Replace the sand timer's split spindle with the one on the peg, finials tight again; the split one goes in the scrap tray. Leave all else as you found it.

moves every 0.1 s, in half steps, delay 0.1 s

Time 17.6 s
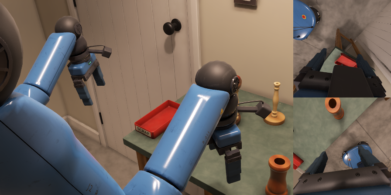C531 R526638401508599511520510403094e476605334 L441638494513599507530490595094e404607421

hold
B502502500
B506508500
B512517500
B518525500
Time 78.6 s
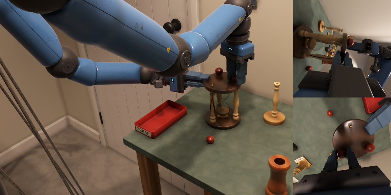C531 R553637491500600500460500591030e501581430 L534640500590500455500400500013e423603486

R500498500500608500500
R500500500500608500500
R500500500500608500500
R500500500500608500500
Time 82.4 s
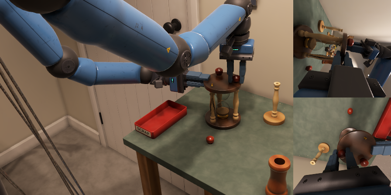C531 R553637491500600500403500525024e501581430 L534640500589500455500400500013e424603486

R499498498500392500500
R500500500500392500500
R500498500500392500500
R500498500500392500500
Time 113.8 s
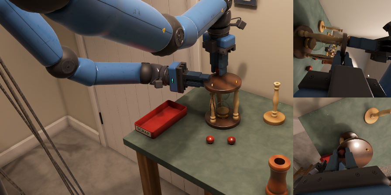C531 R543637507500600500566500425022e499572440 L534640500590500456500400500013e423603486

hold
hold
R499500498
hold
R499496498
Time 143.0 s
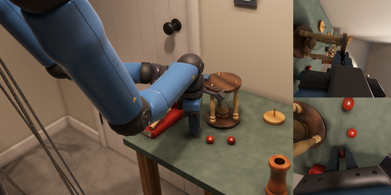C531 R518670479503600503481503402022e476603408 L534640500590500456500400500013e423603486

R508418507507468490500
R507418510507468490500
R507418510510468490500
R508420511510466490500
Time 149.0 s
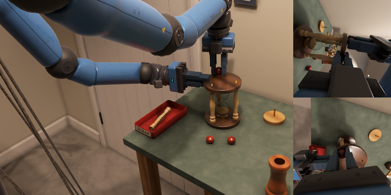C531 R543637507500600500594500465022e499572440 L533640500590500456500400500013e423603486

R500502500500500500508
hold
hold
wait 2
R499498498500474500500
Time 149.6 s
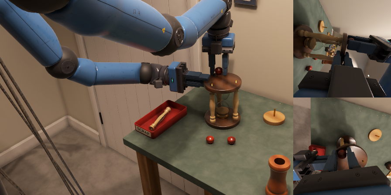C531 R543638507500600500594500465030e499572440 L534640500590500456500400500013e423603486

R499498498500430500500
R500498500500402500500
R500498500500394500500
R500500500500392500500
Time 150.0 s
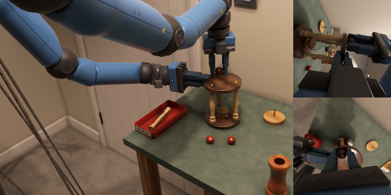C531 R543638507500600500600500510030e499572440 L533640500590500456500400500013e423603486

R500500500500392500500
R500498500500392500500
R500498500500392500500
R499500498500392500500
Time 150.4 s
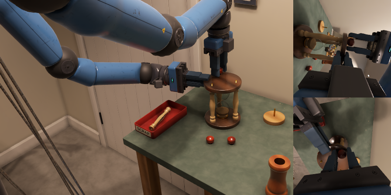C531 R543637507500600500560500580030e499572440 L534640500590500456500400500013e423603486

R499500498500392500500
R500500500500392500500
R500500500500392500500
R500498500500392500500
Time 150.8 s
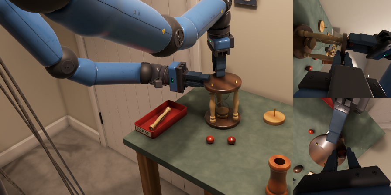C531 R543638507500600500481500598030e498573440 L534640500590500456500400500013e423603486

R500498500500392500500
R500498500500392500500
R499500498500392500500
R499500498500392500500
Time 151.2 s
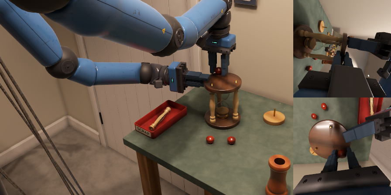C531 R543637507500600500414500552030e499573440 L534640500590500456500400500013e423603486

R500500500500392500500
R500498500499392498500
R500498500499392498500
R498500501500392500500
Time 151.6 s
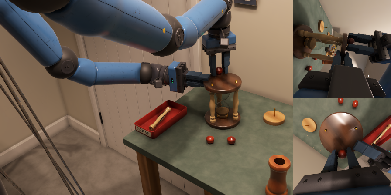C531 R543637507500600500404500472030e499572440 L534640500590500456500400500013e423603486

R500500500500392500500
R499500498500392500500
R499500498500392500500
R500498500500392500500
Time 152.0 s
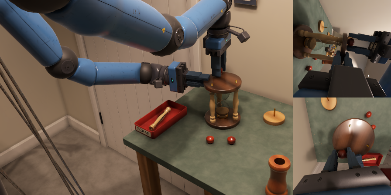C531 R543637507500600500457500410030e499572440 L534640500590500456500400500013e423603486

R500498500500392500500
R500500500500392500500
R500500500500392500500
R500498500500418500500
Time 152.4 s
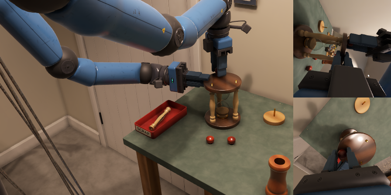C531 R543637507500600500538500407030e499572440 L534640500590500456500400500013e423603486

R500498500500462500500
hold
hold
R499500498500500500469
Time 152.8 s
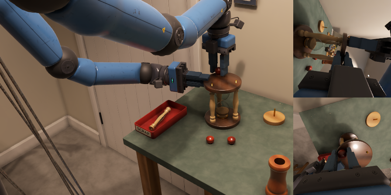C531 R543637507500600500569500428030e499572440 L534640500590500456500400500013e423603486

hold
hold
hold
hold
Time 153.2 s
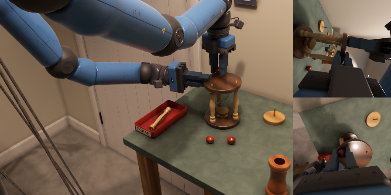C531 R543637507500600500569500428024e499572440 L534640500590500456500400500013e423603486

hold
R500500500500526500500
R500500500500570500500
R500500500500598500500
R500500500500606500500
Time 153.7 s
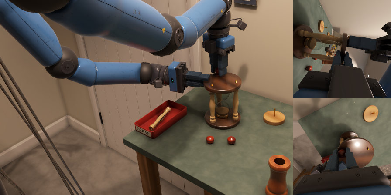C531 R543637507500600500549500413024e499572440 L533640500590500456500400500013e423603486

R500500500500608500500
R500500500500608500500
R500500500502608499500
R500500500500608500500
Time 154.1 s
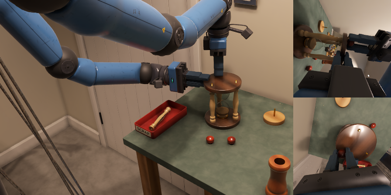C531 R543637507500600500469500405024e499572440 L533640500590500456500400500013e423603486

R500500500500608500500
R500500500500608500500
R500500500500608500500
R499500498500608500500
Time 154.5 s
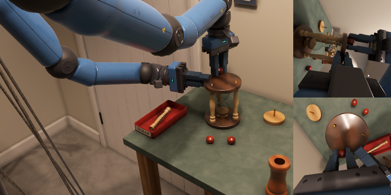C531 R543637507500600500409500459024e499572440 L533640500590500456500400500013e423603486

R499500498500608500500
R500500500500608500500
R499500498500608500500
R499500498500608500500
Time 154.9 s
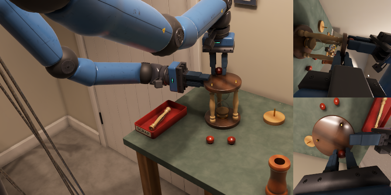C531 R543637507500600500408500540024e499572440 L534640500590500456500400500013e423603486

R500500500500608500500
R500500500500608500500
R499500498500608500500
R499500498500608500500
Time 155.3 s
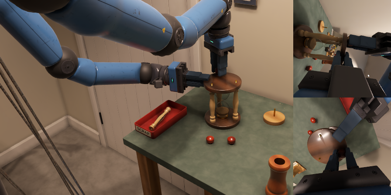C531 R543637507500600500467500595024e499572440 L534640500590500456500400500013e423603486

R500500500500608500500
R500500500500608500500
R500500500500608500500
R500500500500608500500
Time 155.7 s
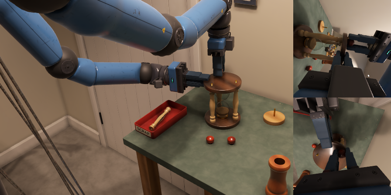C531 R543638507500600500548500588024e499572440 L533640500590500456500400500013e423603486

R500500500500608500500
R500500500500608500500
R500500500500608500500
R500500500500608500500
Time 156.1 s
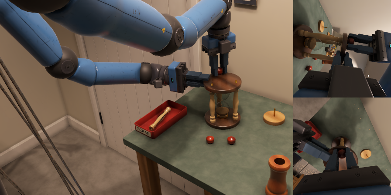C531 R543638507500600500597500524024e499572440 L533640500590500456500400500013e423603486

R500500500500584500500
R500500500500540500500
hold
hold
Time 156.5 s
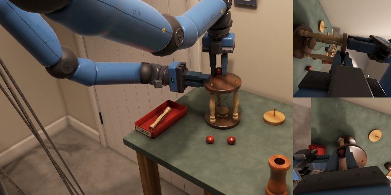C531 R543638507500600500594500466024e499572440 L533640500590500456500400500013e423603486

R500500500500500500510
R500500500500500500507
hold
hold
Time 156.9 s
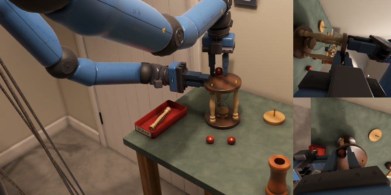C531 R543638507500600500594500465034e499572440 L533640500590500456500400500013e423603486

R500498500500492500500
R499498498500454500500
R499498498500412500500
R500500500500396500500
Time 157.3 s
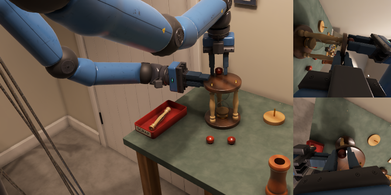C531 R543638507500600500599500490031e499572440 L534640500590500456500400500013e423603486

R500500500500394500500
R500500500500392500500
R500500500500392500500
R500498500500392500500
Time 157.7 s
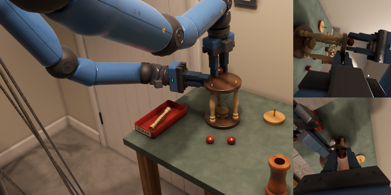C531 R543638507500600500575500566031e499572440 L534640500590500456500400500013e423603486

R499498498500392500500
R499500498500392500500
R500500500500392500500
R500500500500392500500
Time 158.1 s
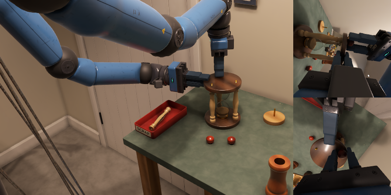C531 R543638507500600500502500600031e498573440 L534640500590500456500400500013e423603486

R500498500500392500500
R499498498500392500500
R500498500500392500500
R500500500500392500500
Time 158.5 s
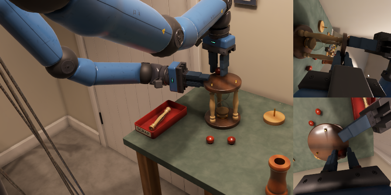C531 R543637507500600500427500568031e498573440 L534640500590500456500400500013e423603486

R500500500500392500500
R499500498500392500500
R500498500500392500500
R500500500500392500500
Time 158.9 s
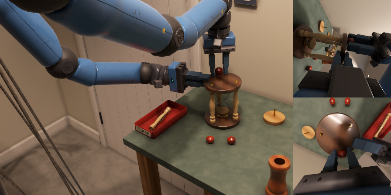C531 R543638507500600500400500492031e499573440 L534640500590500456500400500013e423603486

R500500500500392500500
R499500498500392500500
R499498498502392499500
R500500500502392499500
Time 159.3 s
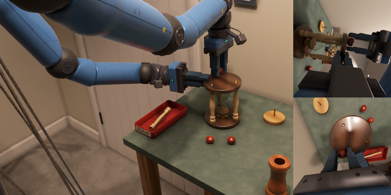C531 R543638507500600500439500421031e499572440 L534640500590500456500400500013e423603486

R500500500499392498500
R500498500499392498500
R500498500500392500500
R500500500500392500500
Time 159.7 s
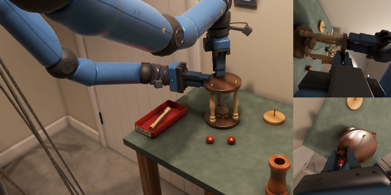C531 R543637507500600500518500402031e499572440 L534640500590500456500400500013e423603486

R500500500500400500500
R499500498500438500500
R499498498
R500498500500498500500
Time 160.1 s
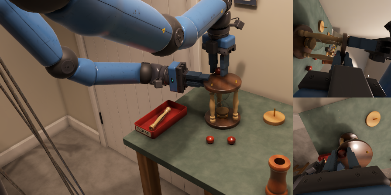C531 R543638507500600500569500428031e499572440 L534640500590500456500400500013e423603486

R500500500500500500469
hold
hold
hold
